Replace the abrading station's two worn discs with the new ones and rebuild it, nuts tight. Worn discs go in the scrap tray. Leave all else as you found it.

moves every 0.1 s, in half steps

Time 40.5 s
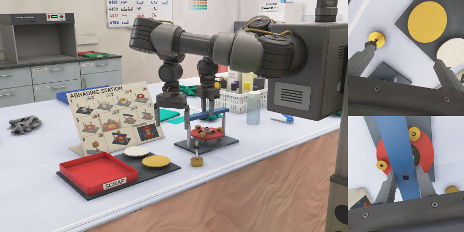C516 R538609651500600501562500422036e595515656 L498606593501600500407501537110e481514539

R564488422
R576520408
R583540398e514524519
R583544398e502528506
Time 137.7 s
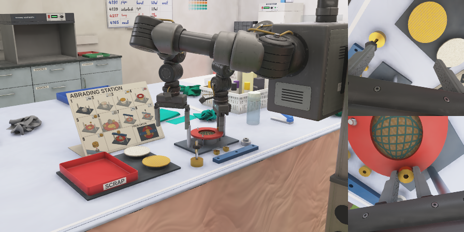C516 R553629654500600500486500599027e602523663 L498606593500600500407500537110e481513539

R500500500500374500500e501500502
R500500500500374500500e499500498
R500500500500374500500e501502502
R500500500500374500500
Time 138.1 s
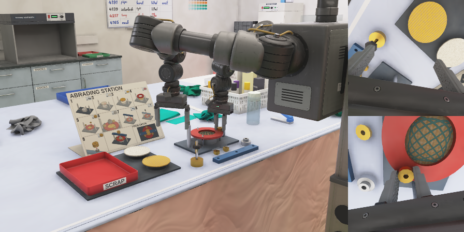C516 R553629654500600500410500543027e602523663 L498605593500600500407500537110e481513539

R500500500500376500500
R500500500500400500500
R500500500500446500500
R500500500500484500510
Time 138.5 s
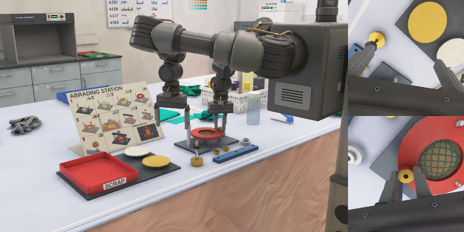C516 R553629654500600500401500489027e600519661 L498606592500600500407500537110e481513539

hold
hold
hold
R500500500500526500500
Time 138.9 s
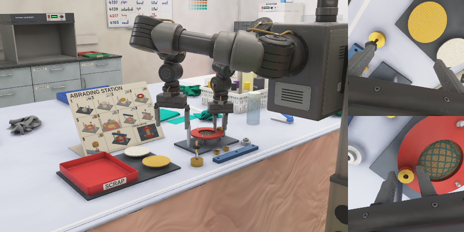C516 R553629654500600500401500490037e600519661 L498606593500600500407500537110e481513539

R500500500500572500500
R500500500500610500500
R501500502500624500500
R500500500500624500500
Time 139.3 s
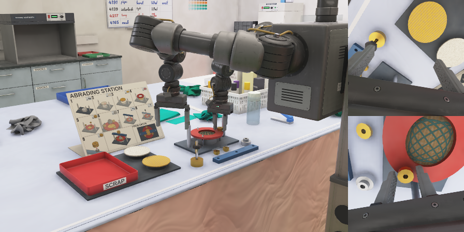C516 R553629654500600500413500550037e602524664 L498605593500600500407500537110e481513539

R502500499500626500500
R500500500500624500500
R500500500502626499500
R500500500502626499500
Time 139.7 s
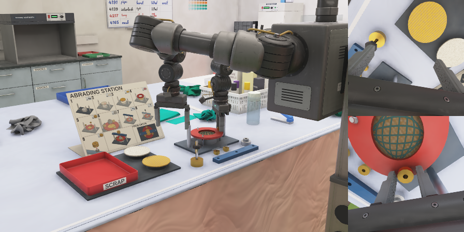C516 R553629654500600500494500600037e605530666 L498605593500600500407500537110e481513539

R502500499500626500500
R500500500500624500500e508522504
R500500500500626500500e500510500
R500500500502626499500e498498497
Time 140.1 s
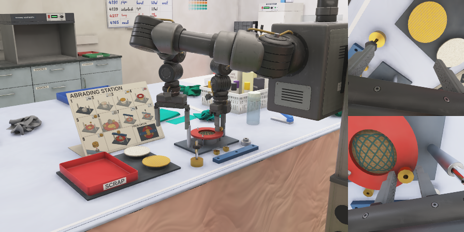C516 R553629655500600500573500569037e606535667 L498605593500600500407500537110e481513539

R500500500500626500500e497502500
R500500497500624500500e500498500
R500498500500628500500
R500500500500626500500e497502500
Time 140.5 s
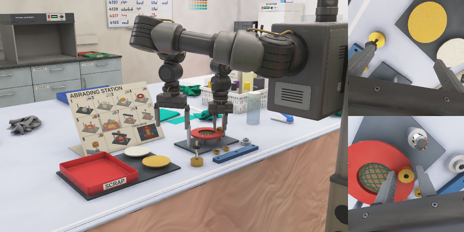C516 R553629654500600500600500500037e606535667 L498606593500600500407500537110e481513539

R500500500500626500500e497500500
R500500500500624500500e497494500
R500500497500626500500e497500500
R500498500500626500500e504504502
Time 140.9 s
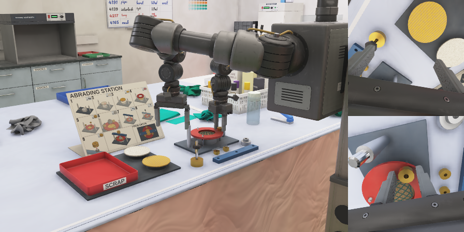C516 R553629654500600500555500416037e606535667 L498605593500600500407500537110e481512539

R502500499500626500500e501504502
R501500502500624500500e504502502
R500500500500626500500e500500500
R500500500500600500500
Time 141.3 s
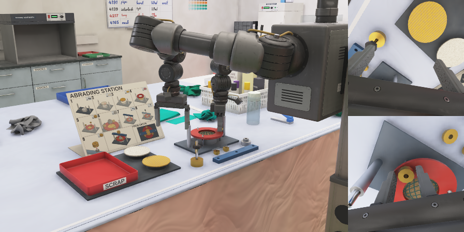C516 R553629655500600500482500402037e607536667 L498605593500600500407500537110e481513539

R502500499500554500500
hold
hold
hold
R500500500500498500478
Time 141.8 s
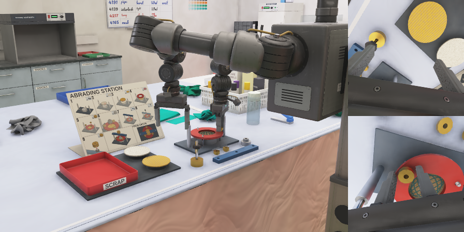C516 R553629654500600500460500408037e607537667 L498606593500600500407500537110e481513539

hold
hold
hold
R500498500500474500500e493488498
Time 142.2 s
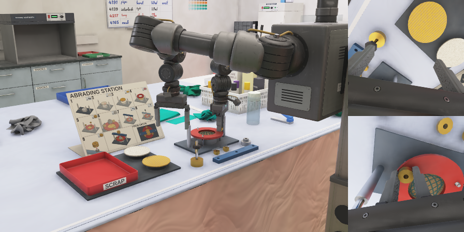C516 R553629654500600500460500408025e607537667 L498605593500600500407500537110e481513539

R500498500500428500500
R500498500500390500500
R500498500500378500500e488466494
R500498500500376500500
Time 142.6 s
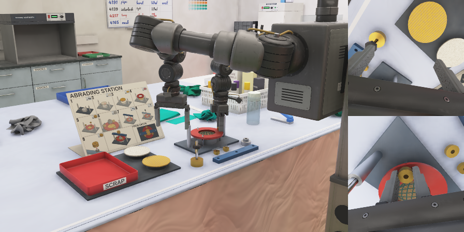C516 R553629654500600500523500403025e605532666 L498606593500600500407500537110e481513539

R500498500500376500500
R500498500500376500500
R500498500500376500500e486464488
R500498500500376500500
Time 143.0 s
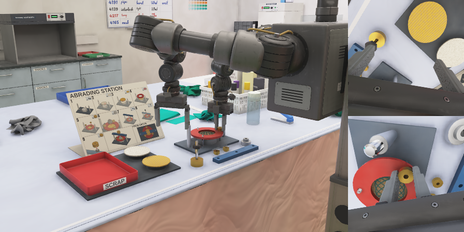C516 R553629654500600500589500454025e603526665 L498606593500600500407500537110e481513539

R500498500500374500500e490478490
R500498500500374500500e498496497
R500498500500372500500
R500498500500374500500e499500498
